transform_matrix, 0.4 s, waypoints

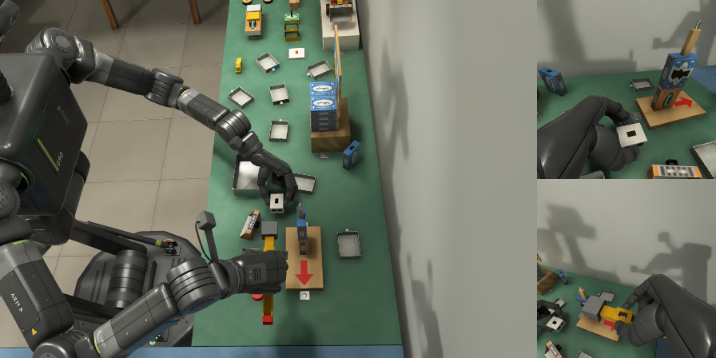R 557 -273 264, 0 59 -81, 100 1 0, 8, tips 16 30 124, 15 62 125, 6 45 63, -10 43 56, -22 42 51. L 551 -5 50, 0 -65 -76, -100 0 0, 29, tips 15 -25 124, 24 -69 126, 7 -69 125, -10 -42 56, -22 -41 51. Base. Camera 650 -723 1143, -9 58 -81, 100 3 -9
right matrix: -0.006 1.000 -0.001 0.557 0.808 0.005 0.589 -0.273 0.589 0.003 -0.808 0.264; gripper: 0.008; thumb: 0.016 0.030 0.124; index: 0.015 0.062 0.125; middle: 0.006 0.045 0.063; ring: -0.010 0.043 0.056; little: -0.022 0.042 0.051
left matrix: 0.001 -1.000 -0.004 0.551 -0.756 0.001 -0.655 -0.005 0.655 0.004 -0.756 0.050; gripper: 0.029; thumb: 0.015 -0.025 0.124; index: 0.024 -0.069 0.126; middle: 0.007 -0.069 0.125; ring: -0.010 -0.042 0.056; little: -0.022 -0.041 0.051
base: 0.000 0.000 0.000

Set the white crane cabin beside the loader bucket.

right matrix: -0.006 1.000 -0.001 0.557 0.808 0.006 0.589 -0.273 0.589 0.003 -0.808 0.265; gripper: 0.000; thumb: 0.016 0.044 0.120; index: 0.018 0.047 0.121; middle: 0.006 0.045 0.062; little: -0.022 0.042 0.050
left matrix: 0.002 -1.000 -0.001 0.550 -0.756 -0.001 -0.654 -0.004 0.654 0.002 -0.756 0.021; gripper: 0.015; thumb: 0.017 -0.035 0.122; index: 0.023 -0.062 0.124; middle: 0.006 -0.064 0.124; little: -0.021 -0.041 0.052
